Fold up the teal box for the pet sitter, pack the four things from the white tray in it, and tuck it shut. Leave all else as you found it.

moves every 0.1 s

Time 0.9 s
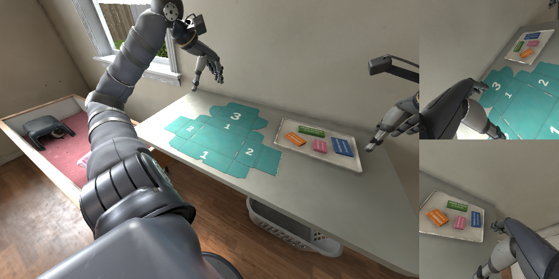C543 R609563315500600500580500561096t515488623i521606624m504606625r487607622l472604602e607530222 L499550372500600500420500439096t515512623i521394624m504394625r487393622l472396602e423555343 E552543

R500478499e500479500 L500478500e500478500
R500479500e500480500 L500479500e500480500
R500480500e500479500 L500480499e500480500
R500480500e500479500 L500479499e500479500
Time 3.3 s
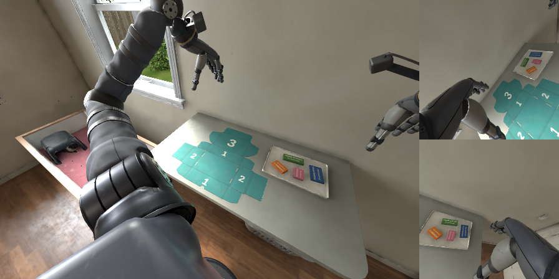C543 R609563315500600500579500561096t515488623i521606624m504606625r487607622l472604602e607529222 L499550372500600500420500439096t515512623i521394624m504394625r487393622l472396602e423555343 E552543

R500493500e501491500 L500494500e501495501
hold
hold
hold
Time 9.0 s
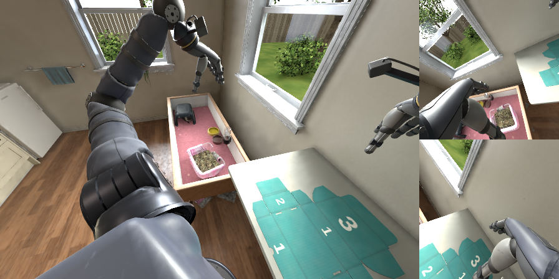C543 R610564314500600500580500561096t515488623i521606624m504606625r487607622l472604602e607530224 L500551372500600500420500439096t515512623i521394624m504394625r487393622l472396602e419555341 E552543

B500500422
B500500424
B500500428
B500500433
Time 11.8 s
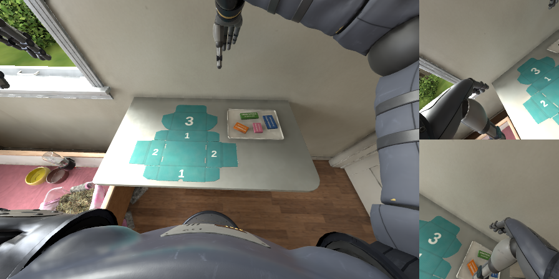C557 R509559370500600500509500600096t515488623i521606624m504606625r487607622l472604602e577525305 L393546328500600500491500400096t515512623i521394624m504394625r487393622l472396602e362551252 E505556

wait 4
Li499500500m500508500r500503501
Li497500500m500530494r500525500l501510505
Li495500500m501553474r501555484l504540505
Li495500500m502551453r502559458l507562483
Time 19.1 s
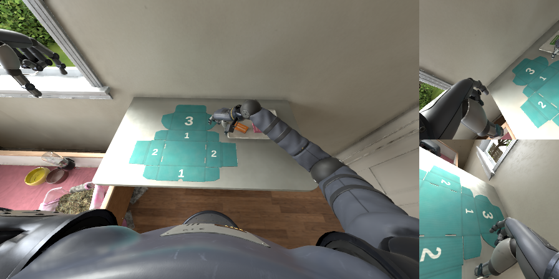C557 R511639356492599506421490560054t515499625i516593625m506543575r490540566l478539560e591603284 L398559332501600501479501402051t515501625i515413621m506456574r490460566l479461560e363558253 E505556

R500506501t500509495i500488488 L517547516501513499500t500491495i501510485
R500507501t500511488i500487483 L518547516502513499500t500489488i500504492
R500508501t501513487i500493493 L518547516502513499500t501488486i500501498
R500508502t500513496i500491500m500500498r500501498l501500498 L517547516502513499500t501489497i501506498m500500499r500500499l500500499e504516500
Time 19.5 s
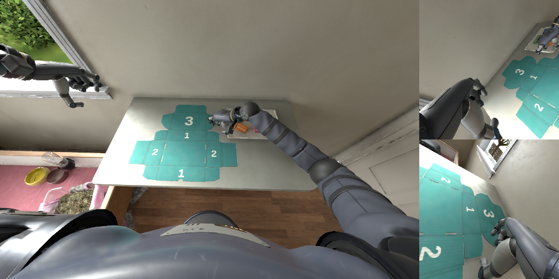C557 R511642357492599506420490560033t516512614i516579611m506543575r490540566l478539560e590604284 L405577339502600502462503407035t516488614i515420611m506456574r490460566l479461560e365570254 E505556

R500509502t500502495i500499497m500500499r500501500l501500500 L516548516502513499500t499502501i500502497m501500500l501500500
R500510502t500503497i501497497r500500499 L516548516502512499500t499500494i500500497m500500501l501500500
R501510502t501511494i502491495m500500498r500500498l500500498 L517548516501512499500t500501492m500500501l500500501
R501509503t500499499i500501499m500500501r500500501l500500501 L517547517502512499500t500498494
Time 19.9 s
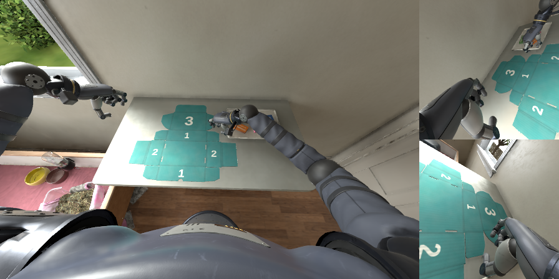C557 R511646358492599506420490560019t516523609i517571609m506543573r490540564l479539558e589605284 L413601347504600504443505418031t516485608i516422607m506456575r490460566l479461560e367576255 E505556

R501509503t500496497i499505498r500500501l500500501 L517547517502512499500t500499498
R500509502 L516548516502512499500
R500508501 L515548516502512499500
R500508501500501501500i500501500 L515548516501511499500
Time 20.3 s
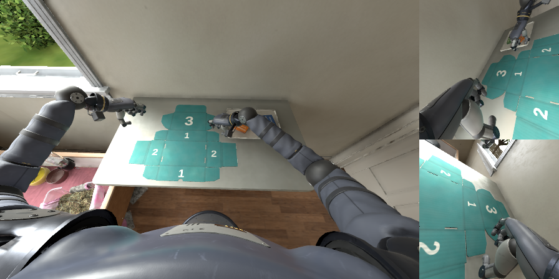C557 R511650359492599506420490560029t516516607i516578607m506543574r490540566l479539560e588606283 L419620353507600505431508428030t516484607i516422607m506456575r490460566l478461560e374589261 E505556

R500507502t500499500 L515548515501511500500
R500506502 L515548515502511500500
R500505501 L513547515502510499500
R500505501 L512546513501508499500
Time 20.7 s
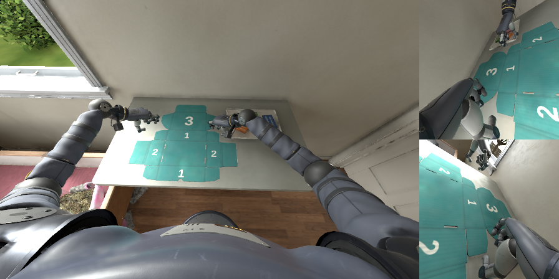C557 R511653360491599506421489560030t516516607i516578607m506543574r490540566l479539560e587607283 L426644361509599505419510442030t516484607i516422607m506456575r490460566l478461560e384600269 E505556

R500504501 L508539510501506500500
R500503500 L505528507501504501500
R501502500 L502515503
hold
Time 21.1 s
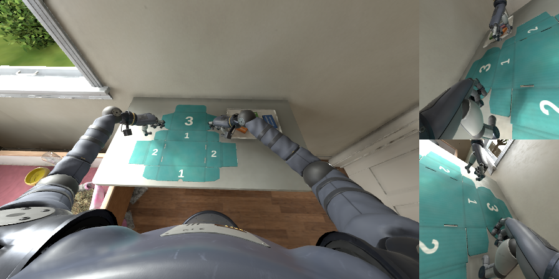C557 R511654360491599506421489560030t516516607i516578607m506543574r490540566l479539560e586607283 L428654363508600505416510446030t516484607i516422607m506456575r490460566l478461560e390605273 E505556

hold
hold
hold
hold
R500508500 L500507500
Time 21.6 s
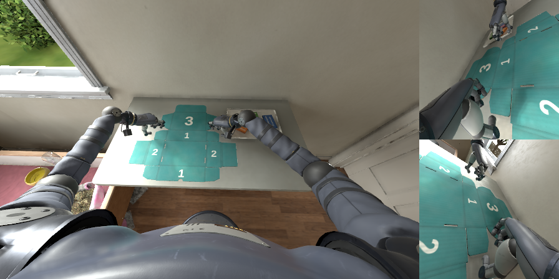C557 R511655360491599506421489560030t516516607i516578607m506543574r490540566l479539560e586607283 L428655363508599506416510446030t516484607i516422607m506456575r490460566l478461560e390605272 E505556

R500515500 L500514500
R499514499 L500515499
R500510500 L500511499
R500507500 L500507500
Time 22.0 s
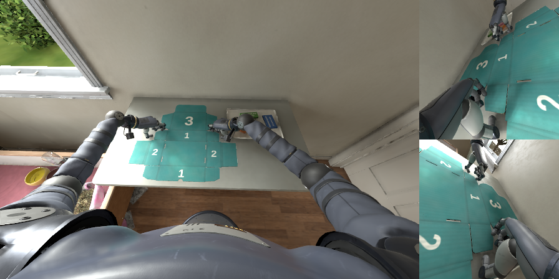C557 R511660360491599506421489560030t516516607i516578607m506543574r490540566l479539560e585609282 L428660363508599505416510446030t516484607i516422607m506456575r490460566l478461560e392607272 E505556

R500504499 L500504500
hold
R500504500 Lt500501500
hold
L500503500500500499500
hold
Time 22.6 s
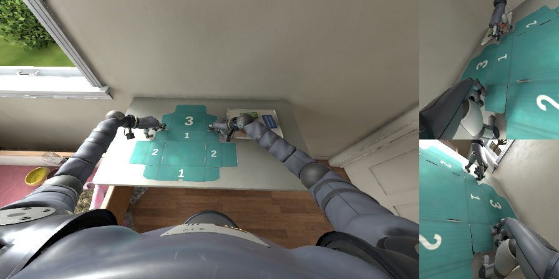C557 R511660360491599507421489560029t516516607i516578607m506543574r490540566l479539560e584609283 L428660363508600506416510446030t516484607i516422607m506456575r490460566l478461560e392607273 E505556

hold
R497502500 L504502500
R493501500 L508501499
R491501500t501499500 L510500499t501501500
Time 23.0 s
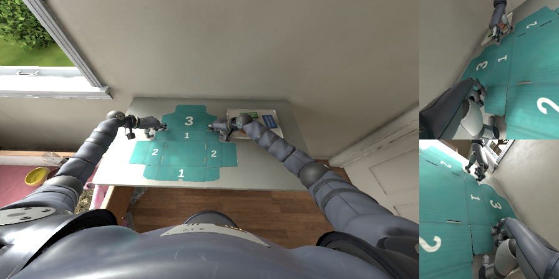C557 R510660360492599506421489560030t515516607i516578607m506543574r490540566l479539560e584609283 L429660363509599506416510446030t515484607i516422607m506456575r490460566l478461560e392607273 E505556

R492500499 L508500499
R494499499 L506499499
R495498499 L505498500
R496494500t503501500 L504494500t504498499
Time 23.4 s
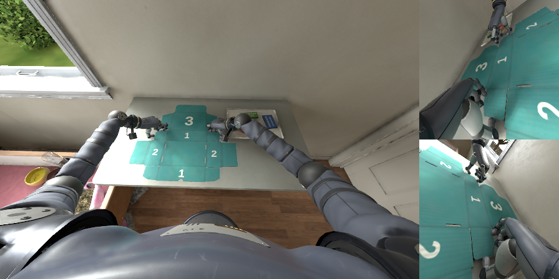C557 R508660360492599506421490560032t514514608i516578607m506543574r490540566l479539560e583609283 L431660363508599506416510446033t514487608i516422607m506456575r490460566l478461560e393607272 E505556

R496490499 L505490500t504498499
R494485499t504503499 L506486499t504497499
R491482499 L508483499t504497499
R486479500t505504498 L513480500t505497498
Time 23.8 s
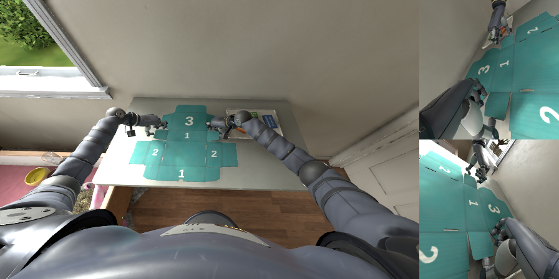C557 R508654360492599506421490560032t513513608i516578607m506543574r490540566l479539560e583608284 L432654363508599506416510446032t514486608i516422607m506456575r490460566l478461560e391606273 E505556

R481479500501500501500t506504498 L518480500t505496498
R475483500503500505500t506505498 L524485499502500495500
R471490500505500508500t506504498 L527492499505500491500t505497499
R469499500506500509500 L529500499506499490500t504498499
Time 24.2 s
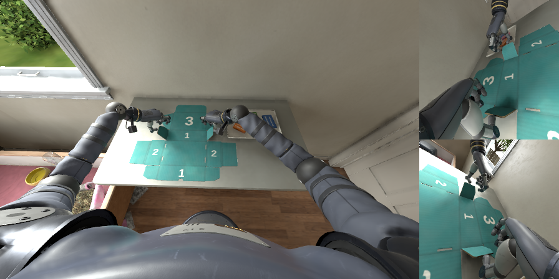C557 R499645362486598511421482559027t516518606i516578607m506543574r490540566l479539560e580607287 L440645364514598510417517447028t516482606i516422607m506456575r490460566l478461560e391606274 E505556

R471506501506501509500 L528506500505499490500
R479510502505505508500t503497501 L521510501504495492500t502503501
R487511503504509506500t501494502 L514512502504491494500t500506502
R489504502505511505500t499496501 L512505502505489494500t499505501
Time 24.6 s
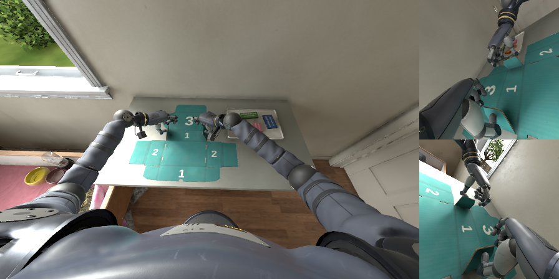C557 R490646361477595520428469562028t520518606i516578607m506543574r490540566l479539560e576613281 L450646362524595518424530443029t519483606i516422607m506456575r490460566l478461560e394611267 E505556

R490502500505512504500t498497501 L510502500505488495500t498503501
R489506501503514503500t498497500 L510506500503486497500t498502500
R490511503501516501500t498498500 L510511502501484499500t498501500
R493514503500516500500 L508513503500485500500
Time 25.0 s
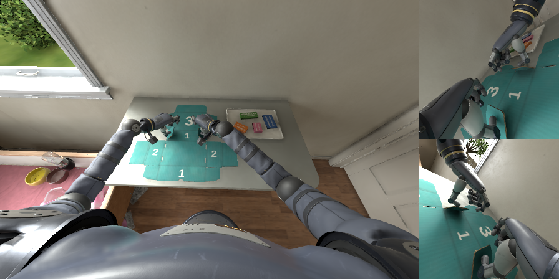C557 R486648363477593528441464572030t518515607i516578607m506543574r490540566l479539560e565621274 L453648364524593526436536432031t517485607i516422607m506456575r490460566l478461560e398617262 E505556

R496513502500514500500t498499500 L505512502500487500500t499501500
R497511501500510500500 L504510501500490500500
R497505500500506499500 L503505499500495501500t499500500
R499484497499499498500t500500499 L501484496499502502500
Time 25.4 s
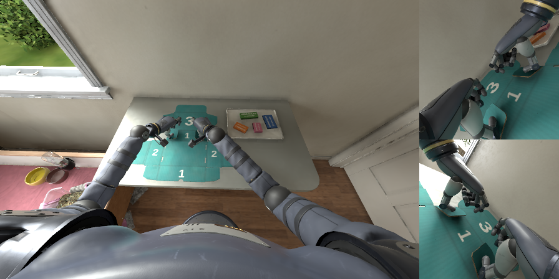C557 R484653363483593531456464582031t515514607i516578607m506543574r490540566l479539560e556625269 L456653364519593530449536421032t516486607i516422607m506456575r490460566l478461560e404622258 E505556

R501463490497492497500 L499463491496508503500
R504460477495487496500e526489516 L495460478495512504500
R505469464494485496500t500501500e528491510 L493469464495514504500t501499500
R509482455494486496500 L489483455495514505500
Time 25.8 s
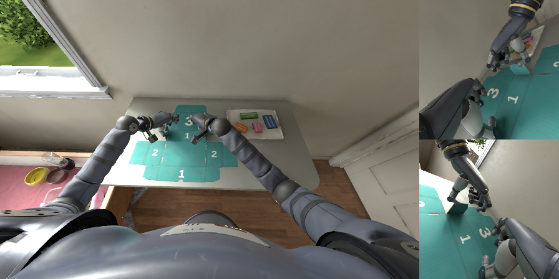C557 R485640355483596524444471577030t516515607i516578607m506543574r490540566l479539560e566621273 L454640356518596522438529427032t515485607i516422607m506456575r490460566l478461560e393614258 E505556

R512494450495488496500 L484494452495513505500e470478476
R519503451495489495500 L478503453495511504500
R526507455495490495500 L473507457495510504500
R531511459495491496500 L468511461495508504500
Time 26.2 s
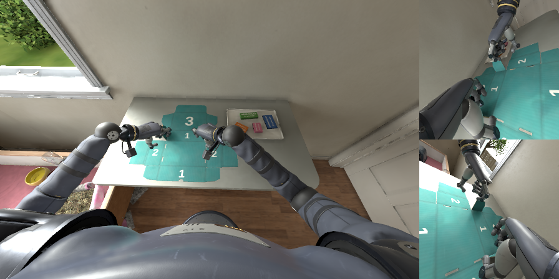C557 R493638333487598514428481567030t515516607i516578607m506543574r490540566l479539560e579622267 L444638334514598512423518439031t516485607i516422607m506456575r490460566l478461560e380603247 E505556

R533516461495493496500 L465515464496507504500
R531522463496495497500 L467521466497506504500e487480468
R526527466497496497500 L471527469498504503500
R519528473498497498500 L480528475
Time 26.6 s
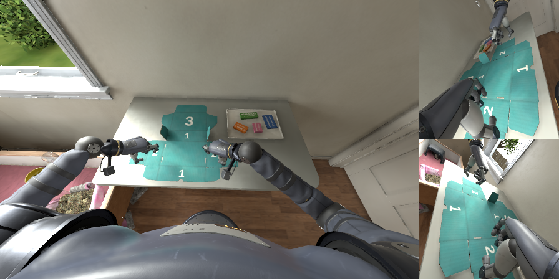C557 R506647316491599508422488561030t515516607i516578607m506543574r490540566l479539560e594621254 L430647319509599507417512445031t516485607i516422607m506456575r490460566l478461560e374594233 E505556

R511525482 L488525482499501501500
R505515491 L494516491
R502506497 L498505497
hold
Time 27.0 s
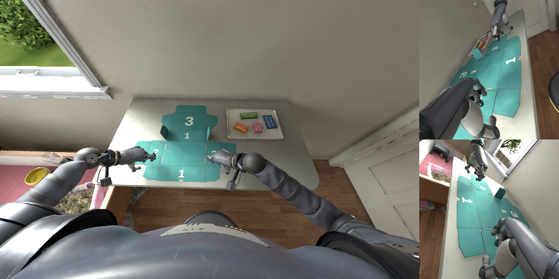C557 R509654311491599507421489560030t515516607i516578607m506543574r490540566l479539560e597621248 L427654314509599506417511446031t516485607i516422607m506456575r490460566l478461560e375594227 E505556

R500500500 L500500500
R500501500 L500502500
R501508500 L501508500
R502515500 L502514500
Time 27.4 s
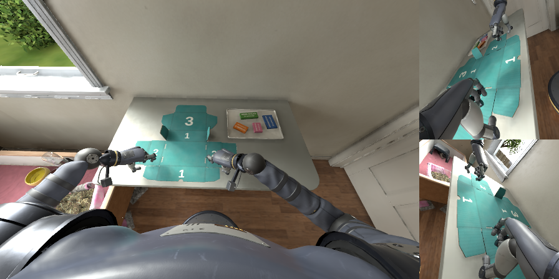C557 R510655311491599507421489560030t515516607i516578607m506543574r490540566l479539560e597621248 L427656314509599506417510446031t516485607i516422607m506456575r490460566l478461560e375595228 E505556

R502515499 L502514500
R500510499 L501510500
R496505500 L503506499
R493502500 L506502499
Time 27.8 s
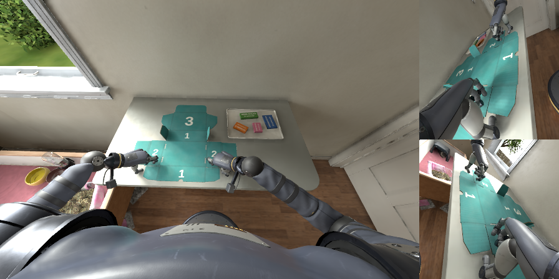C557 R509660311491599507421489560029t515516607i516578607m506543574r490540566l479539560e597622246 L427660314509599506417510446031t516484607i516422607m506456575r490460566l478461560e376597228 E505556

R492501500 L508501500
R492500501t501499500 L508500500
R494499501 L506499500
R496498501 L505498500
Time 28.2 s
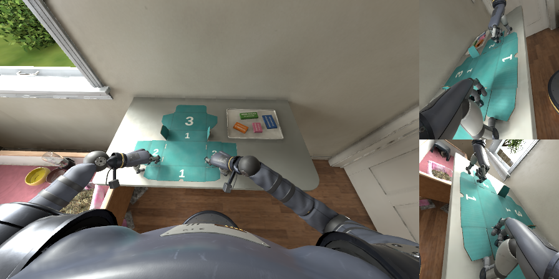C557 R507660311492599507421490560032t513514608i516578607m506543574r490540566l479539560e595623247 L430660314508599506416510446033t514486608i516422607m506456575r490460566l478461560e377598229 E505556

R497494500t504502499 L504495500t502497499
R496490500t504503499 L504491499t503497498
R494485500t505503498 L506486499t504496498
R491482500500500501500t505504498 L508483499
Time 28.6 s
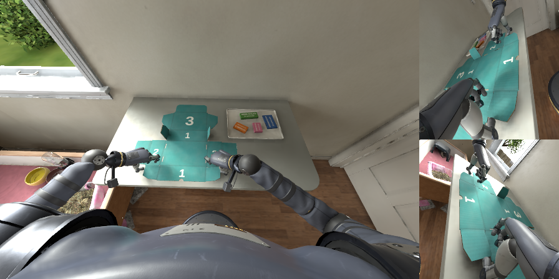C557 R507656311492599507421490560032t514513608i516578607m506543574r490540566l479539560e595622248 L430656314508599506416510446033t513486608i516422607m506456575r490460566l478461560e376596229 E505556

R487480500 L513480499t505496497
R481479500500500502500t506504498 L518480498500500498500t506496497
R476483500503501505500t506504498 L523485498502500495500t506495497
R472490500505501508500t506504498 L527492499504499491500t506497498
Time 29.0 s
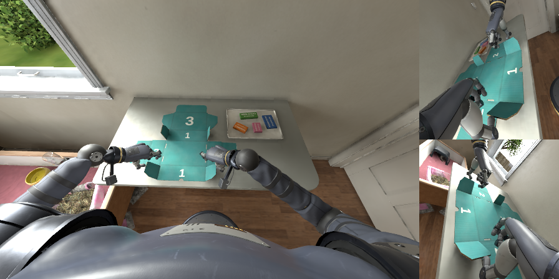C557 R501647312489599509421486560030t514515607i516578607m506543574r490540566l479539560e590623253 L436647314510599508416513447029t514483606i516422607m506456575r490460566l478461560e374595230 E505556

R470498500506500510500 L529499498505499489500t506498498
R471505502506501509500t505500500 L527505499505499489500t504502500
R478509502505506507500t503496501 L520509500505495492500t503505501
R486511502505510505500t501493502 L514510501505491494500t501508502
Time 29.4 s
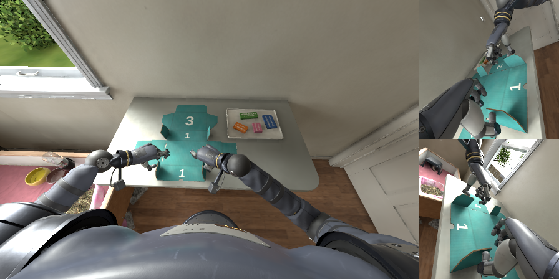C557 R491645312479596516424473559024t520521605i516578607m506543574r490540566l479539560e583628248 L446645313522597514419526447025t519479605i516421607m506456575r490460566l478461560e379601225 E505556

R489503501505511506500t499496501 L512502501505489494500t499505501
R491502500504511505500t498496501 L511502499504488495500t498505500
R490507502503514503500 L511507501502486497500t498503500
R489512504502516501500t498498500 L510512502501484499500t498503500
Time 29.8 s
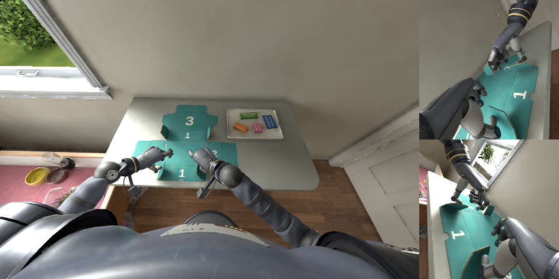C557 R485648313476593527439464571031t518515607i516578607m506543574r490540566l479539560e573632236 L452648314525593525434535434031t518485607i516421607m506456575r490460566l478461560e389608217 E505556

R492513503500516499500 L507512503501484500500
R496512501500514499500t498499499 L505512502500486500500
R497511501501510500500t499500499 L504511501500491500500t499500499
R498505501500505500500t499500499 L503506500500495501500
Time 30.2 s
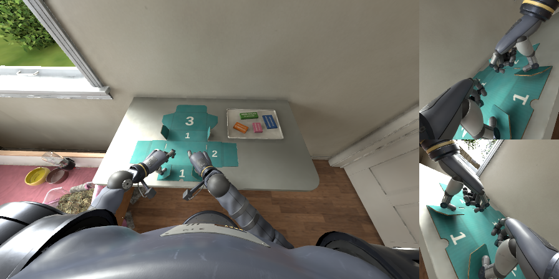C557 R483652314482593531454464581031t516515607i516578607m506543574r490540566l479539560e560634226 L454652315521593530448536423032t516486608i516421607m506456575r490460566l478461560e405617209 E505556

R501484502498498499500 L499485501498502502500
R505463503497492498500e516500535 L494463503496508503500t500500499e476495521
R514460506495488496500e535494557 L485460507495512504500e459486533
R525468508494485495500e543487559 L476468510494515505500t500499500e450475539
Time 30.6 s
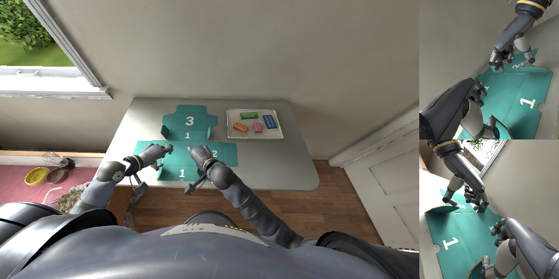C557 R486641315483595526446469578030t516515607i516578607m506543574r490540566l479539560e567633239 L451641316519595524440530426031t516485607i516421607m506456575r490460566l478461560e396614216 E505556

R536482511493484495500t501500500e547482545 L466481513494515505500e452469537
R544493512493486495500t501500500e550479531 L458494515495514505500e462469530
R549500512495489495500t500501500e549477518 L454500516496511505500e473474523
R550503512496491496500t499500500e546477509 L452503515496508504500e481480519
